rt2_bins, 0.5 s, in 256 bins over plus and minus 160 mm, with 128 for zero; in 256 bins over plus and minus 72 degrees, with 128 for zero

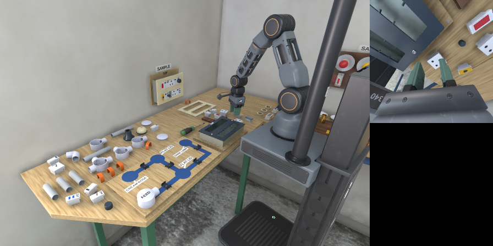R 404 -54 97, 2 0 -100, 90 -45 2, 36. Base. Camera -288 922 626, 68 -57 -46, -65 -76 0

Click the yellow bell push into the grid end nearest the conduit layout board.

0 163 43 126 128 130 154 111 128 128 128
